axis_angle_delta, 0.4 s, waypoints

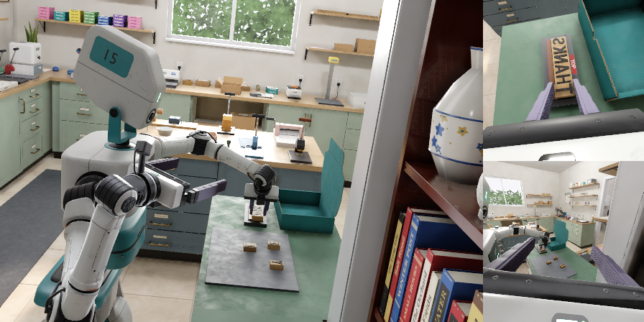R 330 -317 1330, 47 88 -7, 87 -48 -13, 128. L 502 519 914, -1 60 -80, 100 2 0, 44. Base. Camera 449 -1414 1704, -2 96 -29, 99 5 10

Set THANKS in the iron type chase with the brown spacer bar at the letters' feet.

right position: 0.0 0.0 0.0
left position: -0.1 0.1 -0.8; rotation: 0.25 0.65 0.72 0.6; gripper: 3.6
base: 0.0 0.0 0.0
